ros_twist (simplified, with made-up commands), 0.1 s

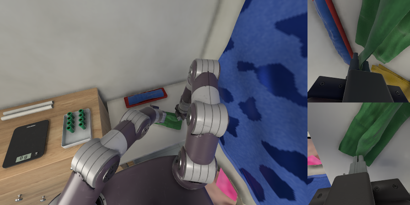R 381 -352 67, 8 -2 -100, 99 12 8, 2. L 512 -175 65, 71 6 -71, -64 46 -61, 6. Base. Head -20 52. Camera 13 -28 830, 58 -21 -79, -34 -94 0

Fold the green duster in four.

right_twist: {linear: {x: -0.046, y: 0.033, z: -0.035}, angular: {x: 0.01, y: 0.07, z: 0.00}}
right_gripper: {position: 0.000}
left_twist: {linear: {x: -0.044, y: 0.036, z: -0.038}, angular: {x: 0.00, y: 0.00, z: 0.00}}
left_gripper: {position: 0.002}
cmd_vel: {linear: {x: 0.000, y: 0.000}, angular: {z: 0.00}}
head: {pan: 0.00, tilt: 0.00}
